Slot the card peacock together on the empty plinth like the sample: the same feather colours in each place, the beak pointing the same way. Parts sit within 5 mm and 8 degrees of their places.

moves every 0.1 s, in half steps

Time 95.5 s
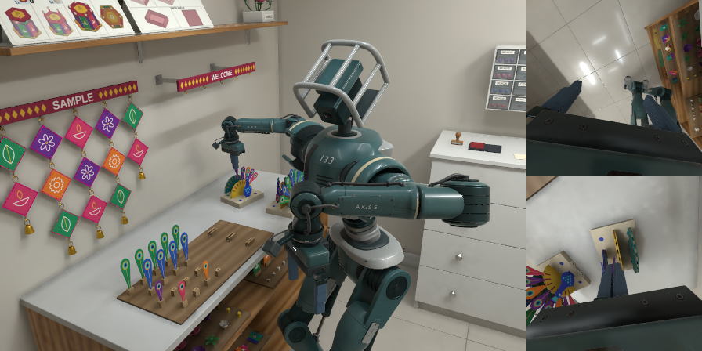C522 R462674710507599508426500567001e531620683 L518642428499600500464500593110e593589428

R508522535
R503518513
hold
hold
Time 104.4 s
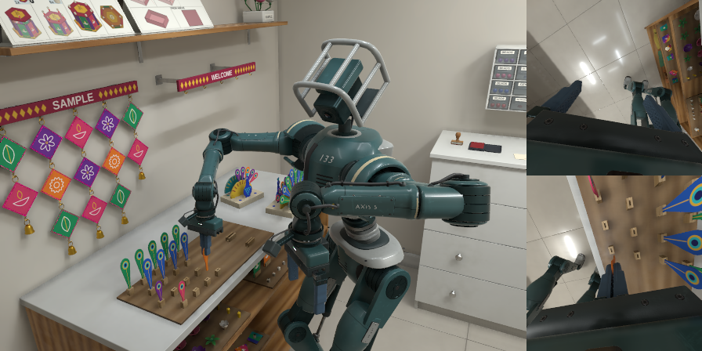C522 R445687547495600493413499549001e457615623 L518642428499600500464500593110e593589428

R507472595506504495500
R508482612506504495500
R507484617506504495500
R507488617508504494500
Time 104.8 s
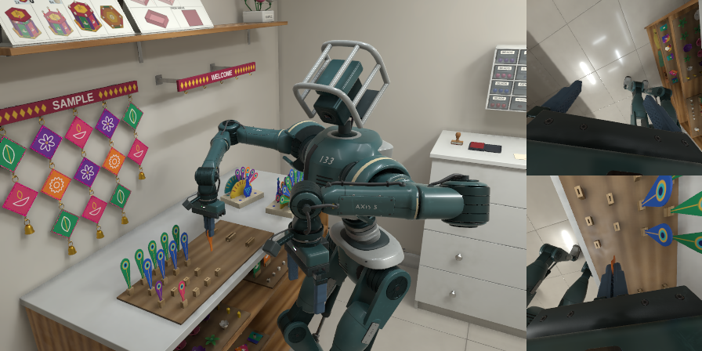C522 R447683570498600497414500552001e464612641 L518642428499600500464500593110e593589428

R507490615508504494500
R507490615509504495500
R506490616509506495500e564498577
R506492616508506494500e568498569
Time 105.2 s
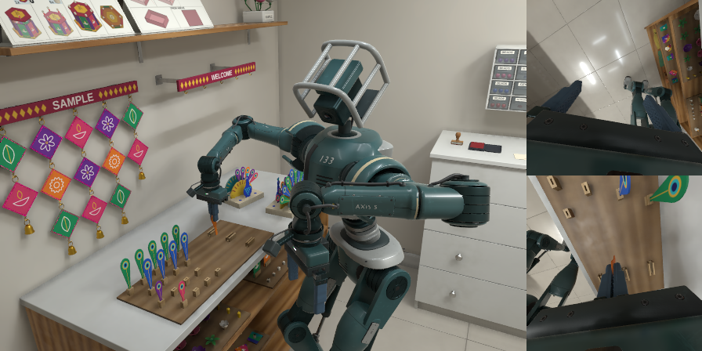C522 R448681592501600502416500554001e476612659 L518642428499600500464500593110e593589428

R506494616506504495500
R506494616507504497500
R506494616507504497500
R506496616508504494500
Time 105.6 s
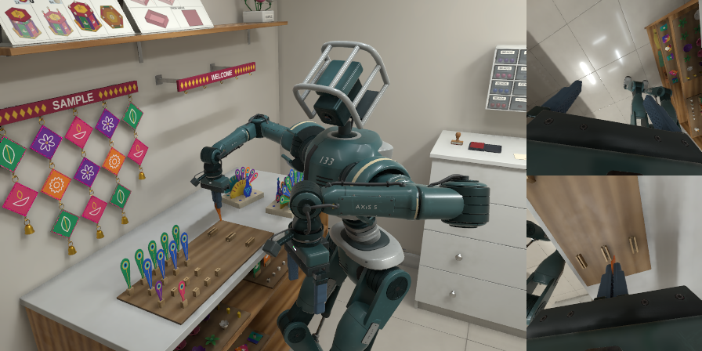C522 R449679619505600507418501557001e493614672 L518642428499600500464500593110e593590428

R506496616508504494500
R506496616509504495500
R506496616507504497500
R506496616507504497500
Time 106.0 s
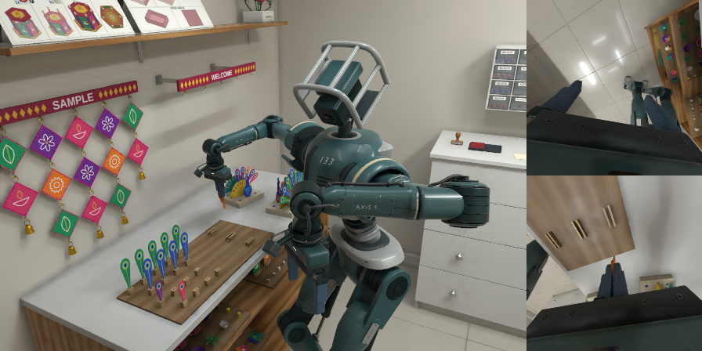C522 R450679644509599511420501560001e507618679 L518642428499600500464500593110e593590428

R505496619508506494500
R506494616508506494500
R506494616509504495500
R507494617509504495500
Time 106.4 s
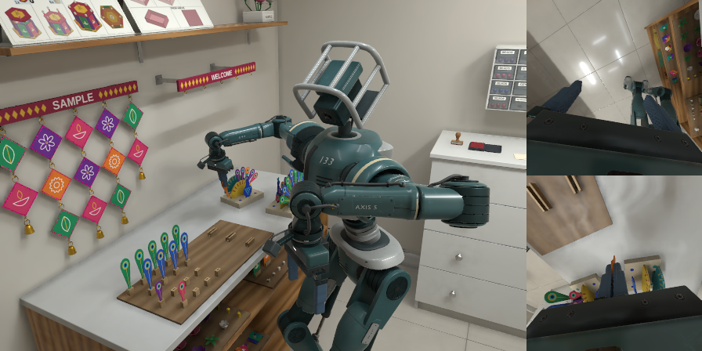C522 R452678668513598516422500562001e516619681 L518642428499600500464500593110e593590428

R509492616509506495500
R510492615509506495500e517504502
R509492613509506495500e508506501
R508494609509506492500e502502499
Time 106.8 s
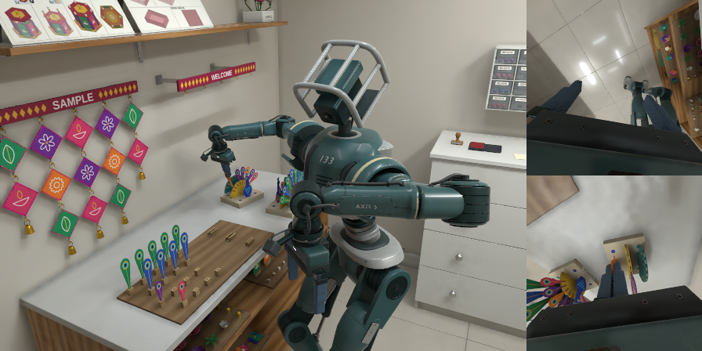C522 R454676693518596521425500566001e520619682 L518642428499600500464500593110e593589428

R509496601509504492500
R508506571
R510518541504502499500
R505516516
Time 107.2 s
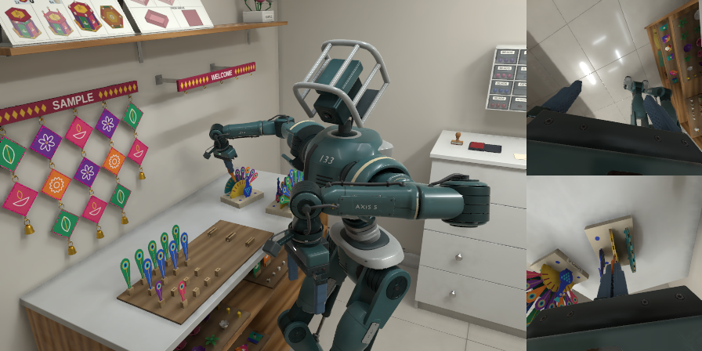C522 R456678706521595524426500567001e519619682 L518642428499600500464500593110e593589428

R501508504
hold
hold
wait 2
R500504500
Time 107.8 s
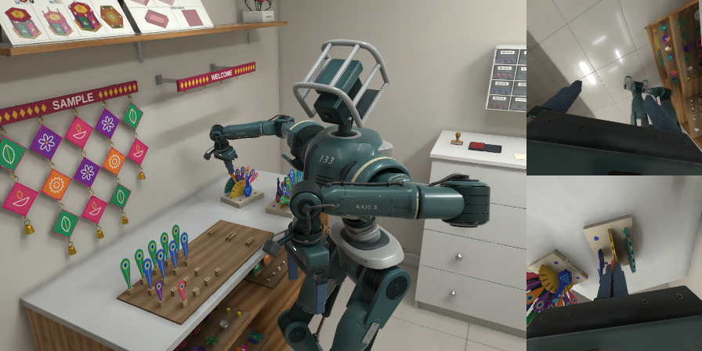C522 R456678706521595524426499567001e519619682 L518642428499600500464500593110e593589428

R503508500501502502500
R504510502
R504510505
R504510505
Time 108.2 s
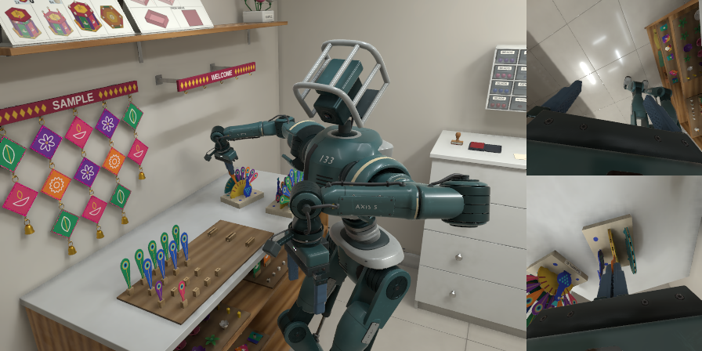C522 R457680706521595525427498568001e520619682 L518642428499600500464500593110e593589428

R503510503
R504512502
R503512503
R504510505
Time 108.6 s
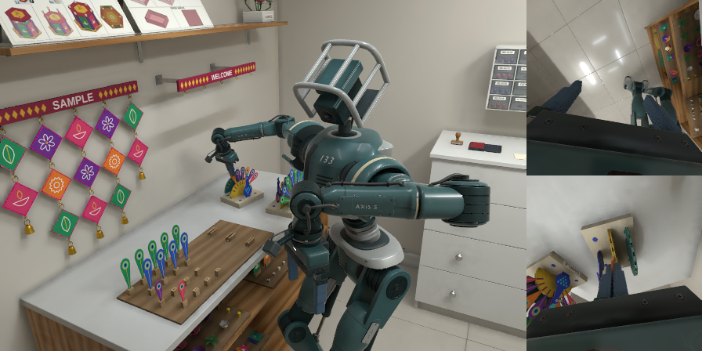C522 R457683707521595525427499568001e520619682 L518642428499600500464500593110e593589428

R503510503
R504512505
R504512505
R503508503
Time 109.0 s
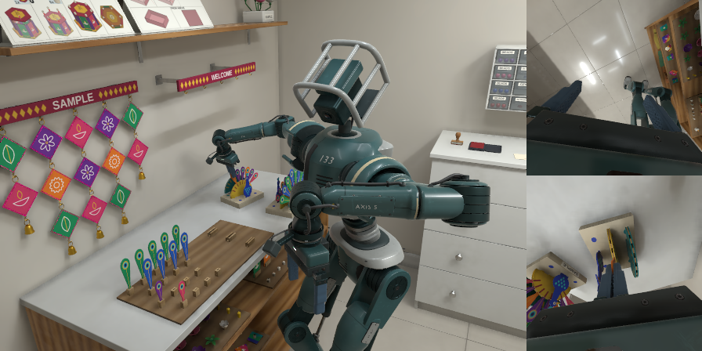C522 R458685708521595525427499568001e520619682 L518642428499600500464500593110e593589428

R501504502500500500523
hold
R500502500
hold
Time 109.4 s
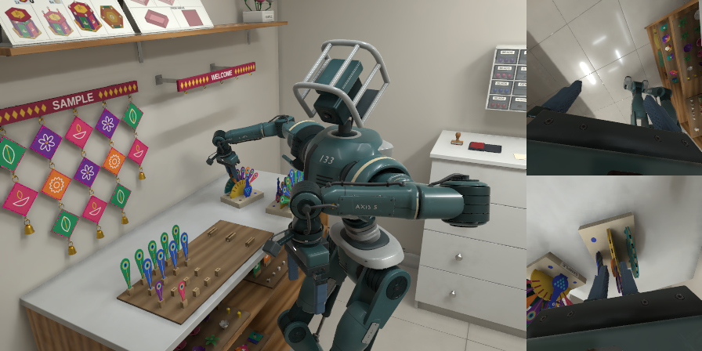C522 R458685708521595525427499568025e520619682 L518642428499600500464500593110e593589428

hold
hold
R490478488
R476460473
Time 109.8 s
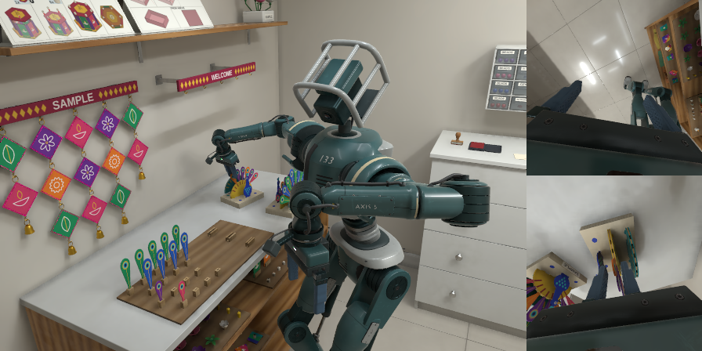C522 R457683707521595524427499568024e520619682 L518642428499600500464500593110e593589428

R453462451497498503500
R437480430494498502500
R430492413494496502500
R435498403495496504500
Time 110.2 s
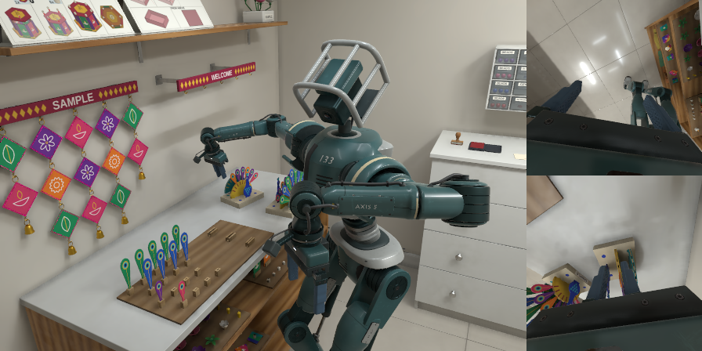C522 R444679691519596522425499567024e511617680 L518642428500600500464500593110e593589428

R446500394494496505500
R455502390494496505500
R466502387494496505500
R473502386493496503500
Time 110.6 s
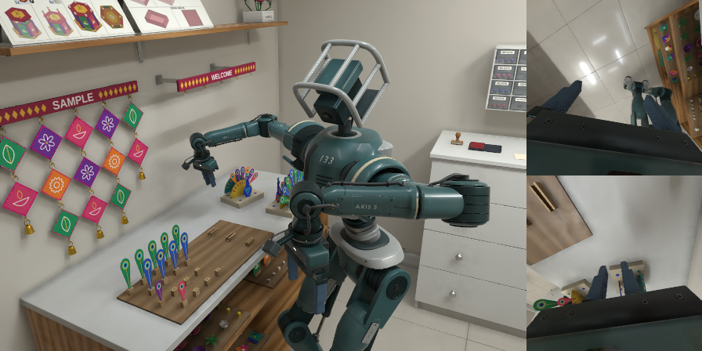C522 R435679668515597518424499565024e501616677 L518642428500600500464500593110e593589428

R483502383491496505500
R490502382492496506500
R497502382494496505500
R500502382493496503500e463488479 Le500500500
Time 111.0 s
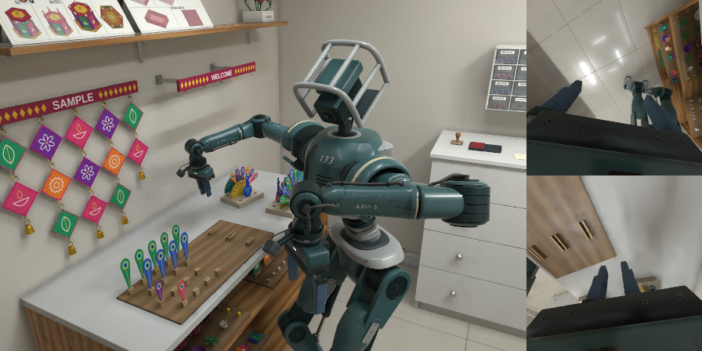C522 R434679643511598514422500562024e494615673 L518642428499600500464500593110e593589428

R506502383493496503500
R511500383494496505500
R514504383493496503500
R513504385493496503500
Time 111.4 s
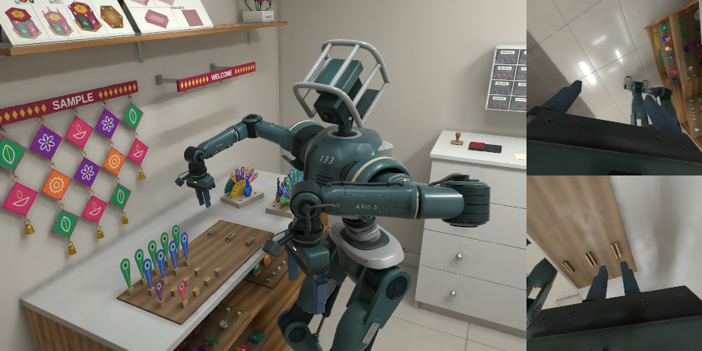C522 R436680619508599510420500560024e486613667 L518642428499600500464500593110e593589428

R509502383492498506500
R506502380492496506500e447492450
R500504382493496503500e443486438
R494504384493496503500e442488431
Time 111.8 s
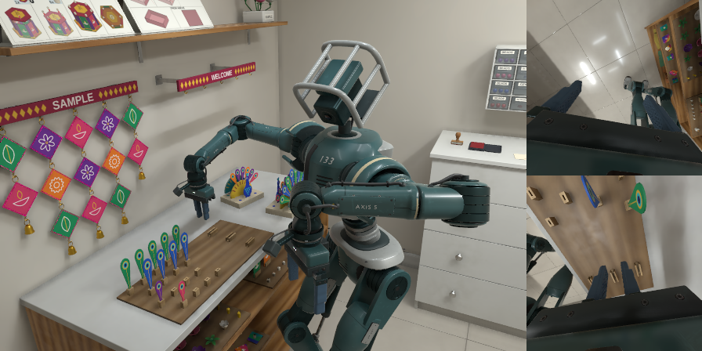C522 R437681594504600505418500558024e474611656 L518642428500600500464500593110e593589428

R489504384492496506500e446496426
R486506383491496505500e450502425
R480508385491496505500
R474506385492496506500
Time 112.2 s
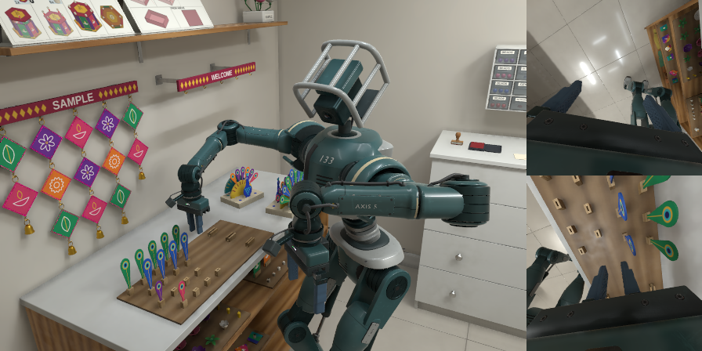C522 R434681572501600500417501556024e463611640 L518642428499600500464500593110e593589428

R470508386492494506500
R466508384492494506500
R461508388491496505500
R457508389491496505500
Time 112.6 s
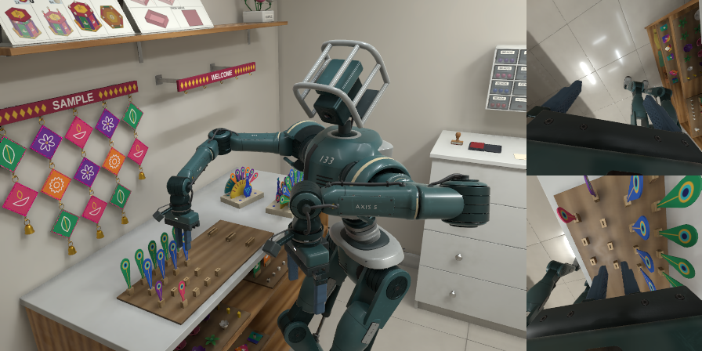C522 R426683545497600494415500552024e457614620 L518642428499600500464500593110e593589428

R454510391492496506500
R451510394492494506500
R447510399492496506500
R449512410492496506500
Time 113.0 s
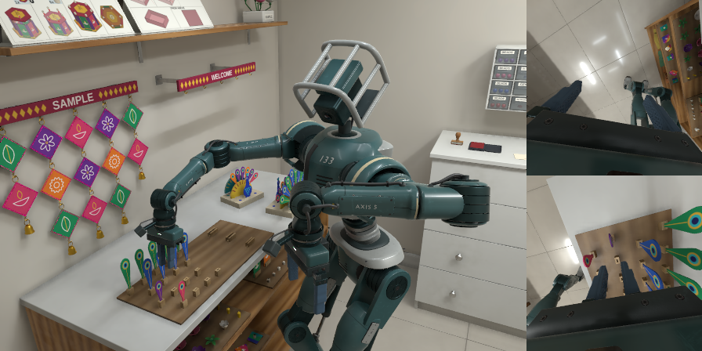C522 R416685523494599489413500550024e456618597 L518642428499600500464500593110e593589428

R463520438
R477526468498498504500
R488520489
hold
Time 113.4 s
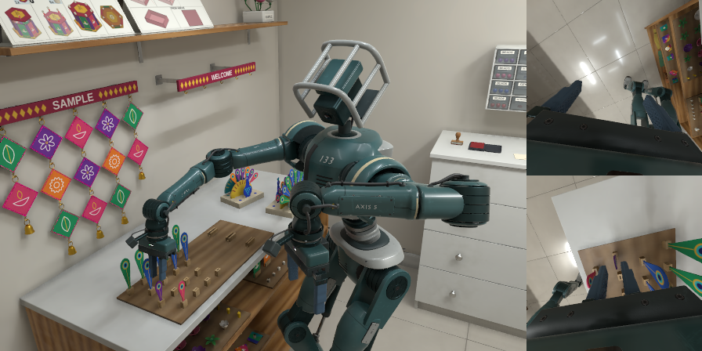C522 R412689516492599487413499549024e459622585 L518642428499600500464500593110e593589428

R498500501498500501500
hold
hold
hold
R497518500
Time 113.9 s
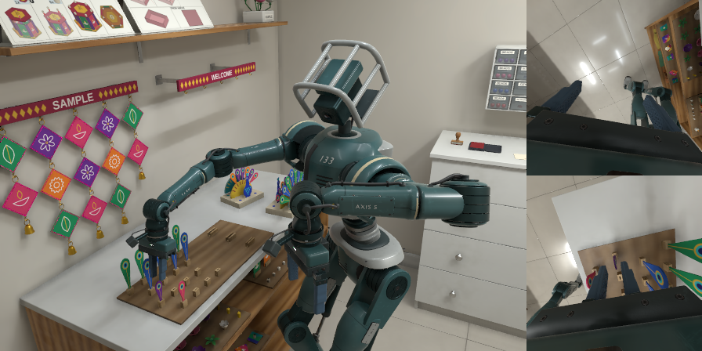C522 R412689516492599487413499548024e458622585 L518642428499600500464500593110e593589428

R497534500500500497500
R498542501
R500534500
R501526502
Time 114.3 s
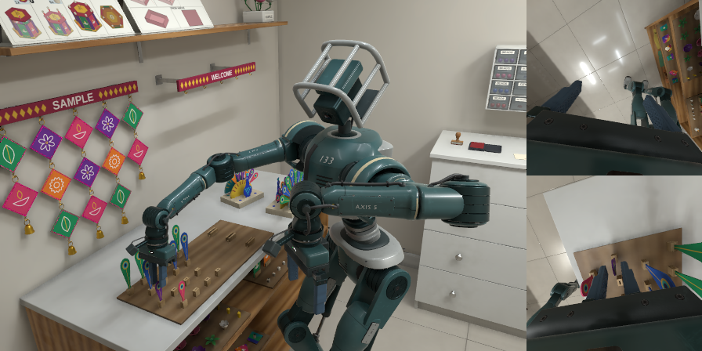C522 R412696516493599487413500548024e460626583 L518642428499600500464500593110e593589428

R500518500
R500510500
R500506500
hold
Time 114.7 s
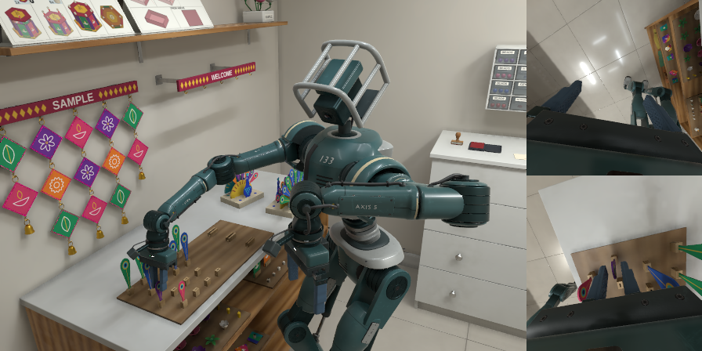C522 R412699516493599487412500548024e460628582 L518642428499600500464500593110e593589428

R500502500500500500476
R500500500
hold
hold
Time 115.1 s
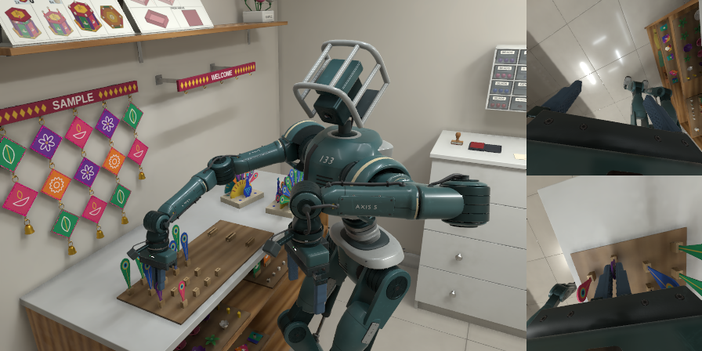C522 R412699516493599487412500548003e460628582 L518642428499600500464500593110e593589428

hold
hold
hold
hold
R498476501
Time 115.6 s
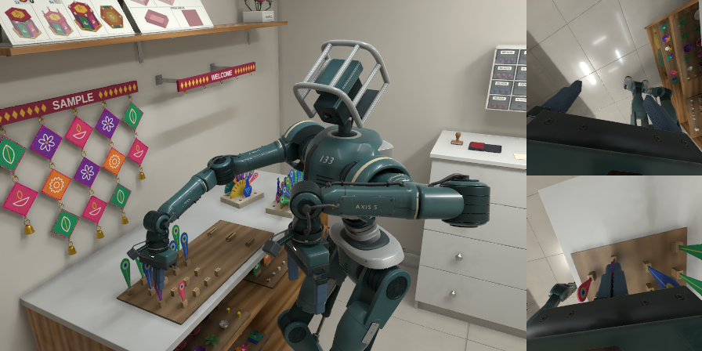C522 R412699516493599487412500548001e460628582 L518642428499600500464500593110e593589428

R500452503
R504436512501502502500
R513440528503502500500
R525454557505502496500
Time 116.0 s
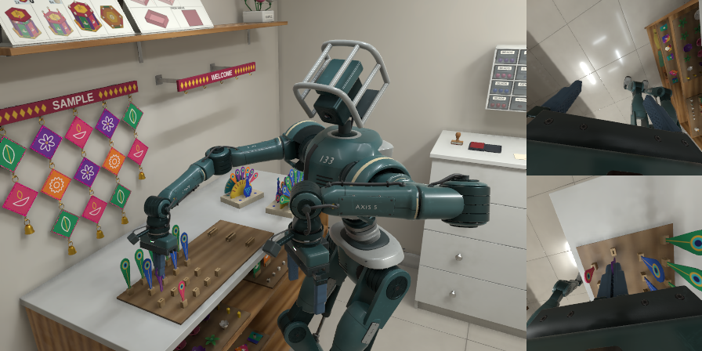C522 R414687520493599488413499549001e458621588 L518642428499600500464500593110e593589428

R536470586508502494500e485466597
R541480603508502494500e490468606
R542484610509502492500
R540486611509504492500
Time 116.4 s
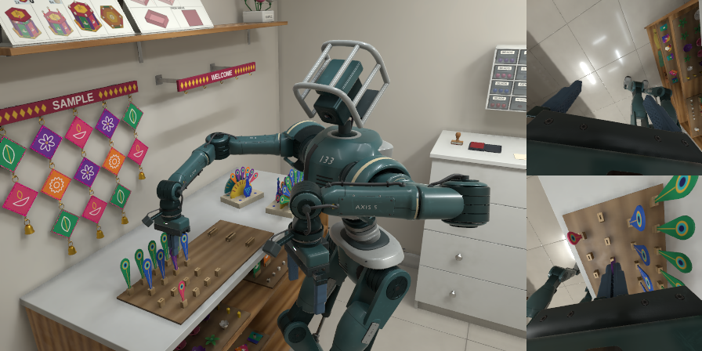C522 R422682541497600494414500551001e455615610 L518642428499600500464500593110e593589428

R538488611509504492500
R534490613509504492500
R533492615511504491500
R530492611511504491500
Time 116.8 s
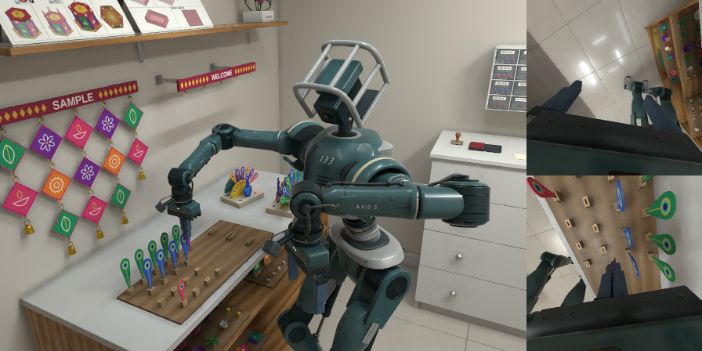C522 R428680565501600500416501554001e459612630 L518642428499600500464500593110e593589428

R529494613511502491500
R526496615509502492500
R523498615509504492500e543492576
R523500615511504491500
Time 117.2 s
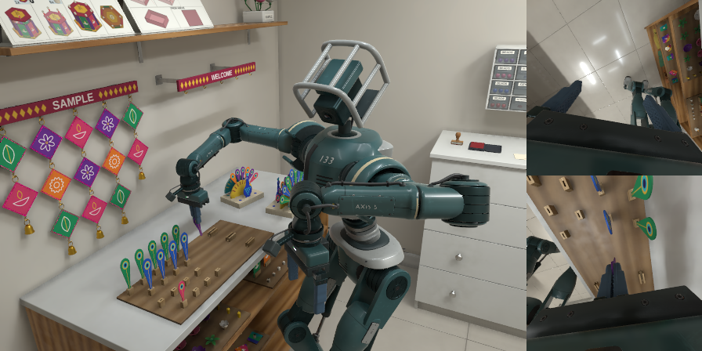C522 R434680589506600507417502556001e467611647 L518642428499600500464500593110e593589428

R520500615512504493500
R517502614512504493500
R516504613509504492500
R516504616509504492500
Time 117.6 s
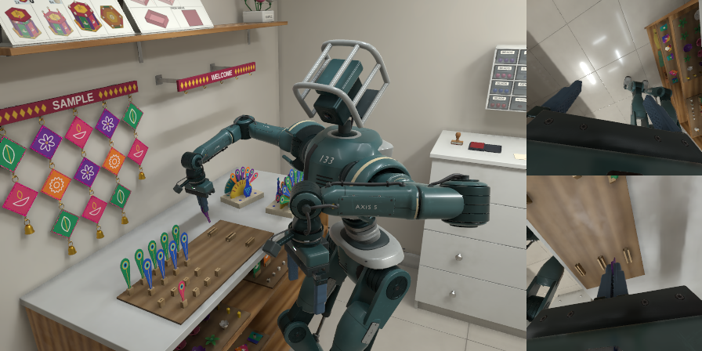C522 R437680613512598513419502558001e478612660 L518642428499600500464500593110e593589428

R514504614512504493500
R514504614512504493500
R514504614511504491500
R516502616511504491500
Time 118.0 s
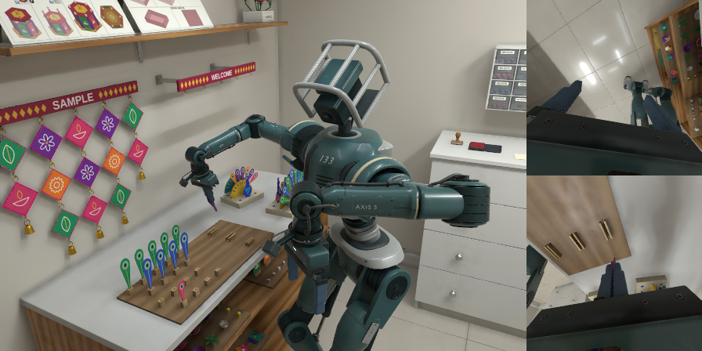C522 R440681634517596520420502560001e489614670 L518642428499600500464500593110e593589428

R514502614512504493500
R514502614512504493500
R516500616512504493500
R514500614512504493500
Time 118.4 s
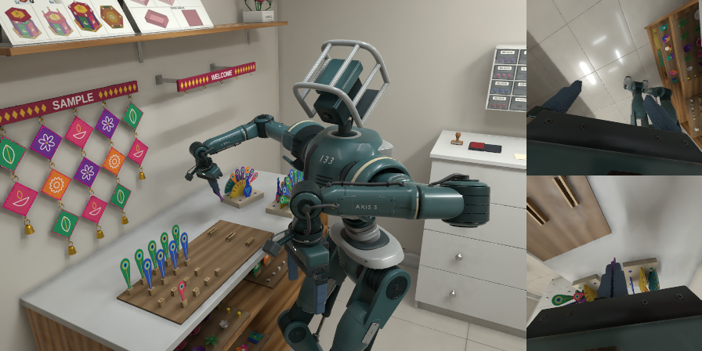C522 R444681661524593528423501563001e498616675 L518642428499600500464500593110e593589428

R514500614514504492500
R516500616514504492500
R514500614514504492500
R516500610512506493500
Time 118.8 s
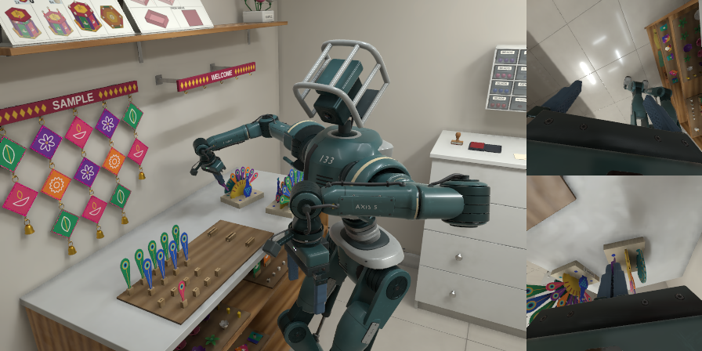C522 R447681686531588535425500566001e503616677 L518642428499600500464500593110e593589428

R514500601512504493500
R516508574509502495500
R515518544
R509514521502500499500
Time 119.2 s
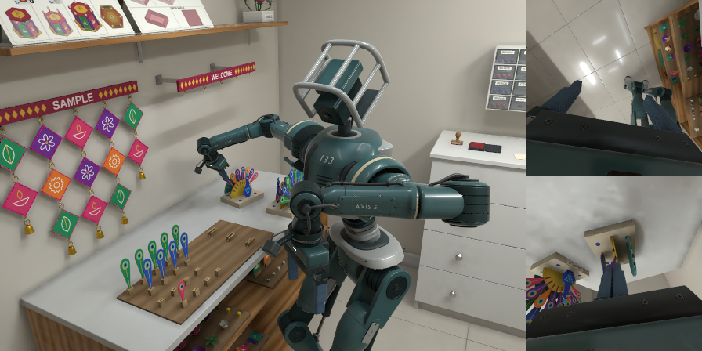C522 R450684699534586539426499567001e504616678 L518642428499600500464500593110e593589428

R502506506
hold
hold
hold
hold
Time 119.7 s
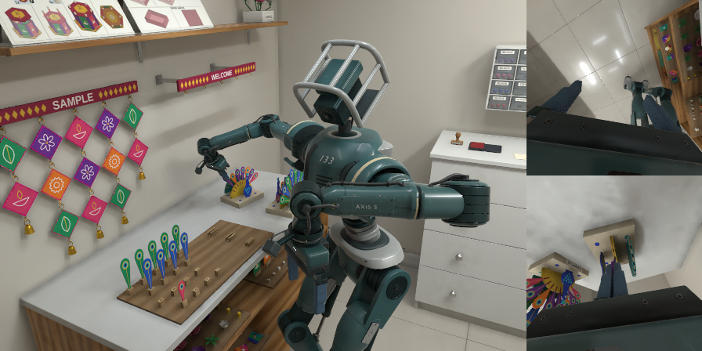C522 R450684700534585539426499567001e504616678 L518642428499600500464500593110e593589428

R503504500
R504506502500502500500
R507508505
R505510506
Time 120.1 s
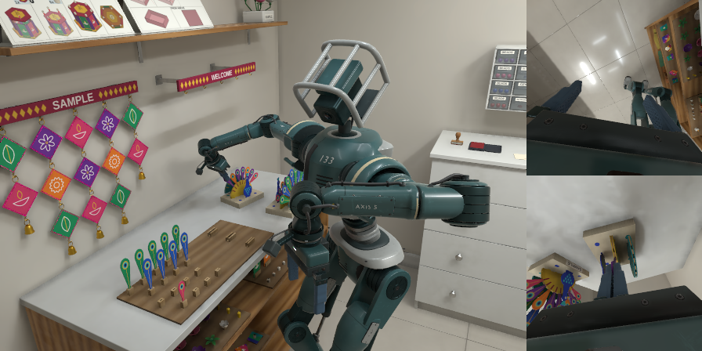C522 R451685700535585539426499568001e505616678 L518642428499600500464500593110e593589428

R505510506
R500500500
hold
hold
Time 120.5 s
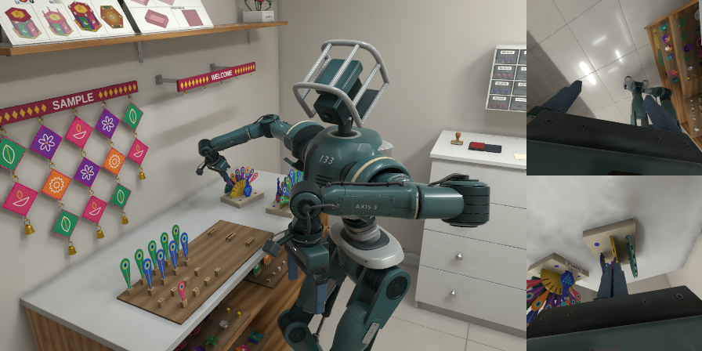C522 R451685700535585539426499568001e505616678 L518642428499600500464500593110e593589428

hold
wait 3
R497496497
R495492494
R495492494
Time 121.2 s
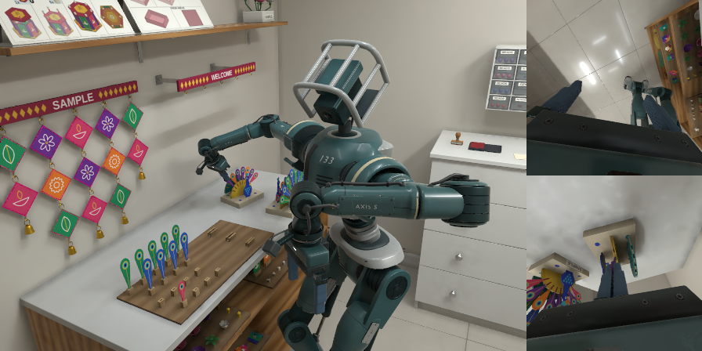C522 R451685700535585539426499568001e505616678 L518642428499600500464500593110e593589428

hold
hold
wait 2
R500500503
R501502504501500502500
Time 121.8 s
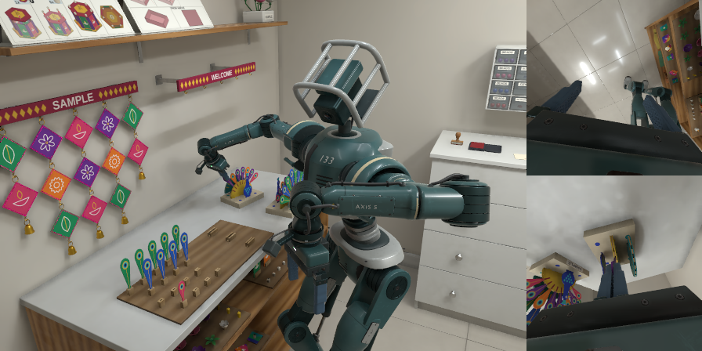C522 R451684700535585539426499568001e504616678 L518642428499600500464500593110e593589428

R502506506
R505508506
R505510506
R505510506
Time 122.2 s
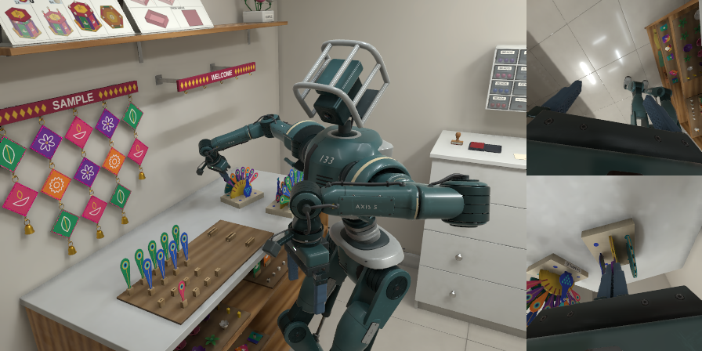C522 R451686701534586539426498568001e505616678 L518642428499600500464500593110e593589428

R505508506
R507508505
R507510505
R505510506
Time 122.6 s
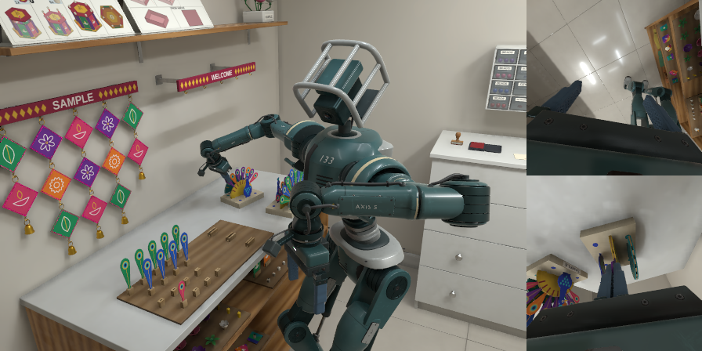C522 R453688702534585539426498568001e506616678 L518642428499600500464500593110e593589428

R505508506
R504508505
R504508505
R504508505
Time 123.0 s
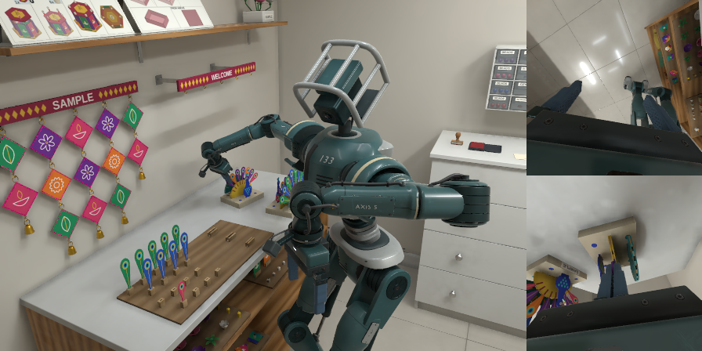C522 R453689703534586539426498568001e506616678 L518642428499600500464500593110e593589428

R504506502500500500523
hold
hold
hold
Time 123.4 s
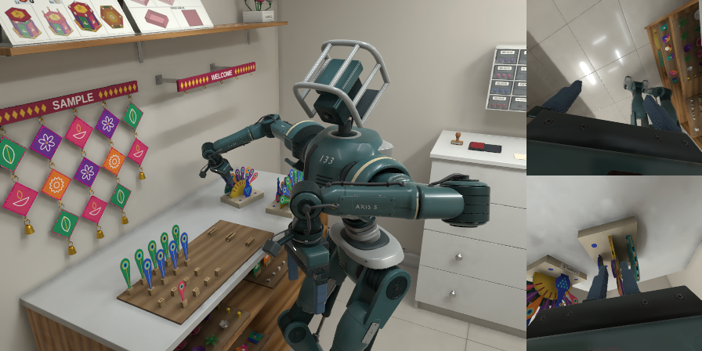C522 R454690703534585539426498568024e506616679 L518642428499600500464500593110e593589428

hold
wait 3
R487482487498500501500
R471468467497500503500
R450470438493496503500
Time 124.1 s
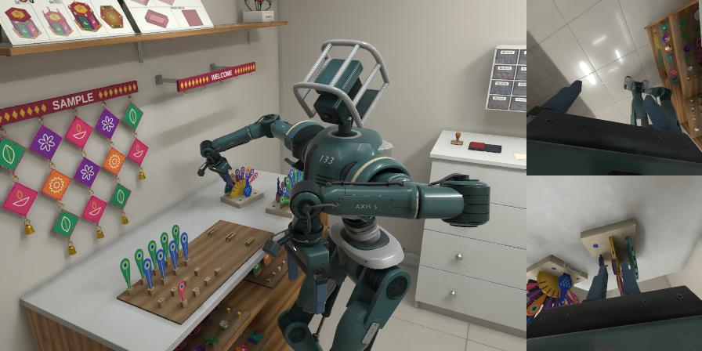C522 R452688702534586538426498568024e505616678 L518642428499600500464500593110e593589428

R438484416488494507500
R438494401485494510500
R449500392484496513500
R460500386484494513500
